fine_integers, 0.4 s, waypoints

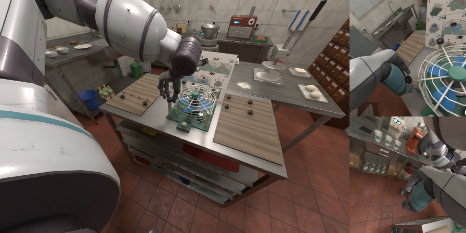R 620 -440 284, 0 0 -100, -100 9 0, 36, tips 21 30 153, 30 86 155, 6 86 155. L 547 419 149, 1 1 -100, -7 -100 -1, 36, tips 22 -29 154, 30 -86 155, 6 -86 155. Base. Head 45 45. Camera 216 57 494, 50 50 -70, 71 -71 0
62026,-43979,28375,-21218,23138,6,3551,2138,2987,15294,2993,8573,15487,571,8581,15468,54750,41912,14922,-31294,1144,-90,3632,2153,-2943,15372,2977,-8637,15492,553,-8592,15459,0,0,0,7835,7799

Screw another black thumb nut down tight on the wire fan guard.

61973,-43917,28442,-21208,23133,18,3558,2073,3015,15298,2997,8576,15499,562,8556,15465,54841,42061,14936,-30214,-8271,-8,2506,2153,-3643,15372,2977,-8037,15492,553,-8092,15459,-4,5,1,7814,7799
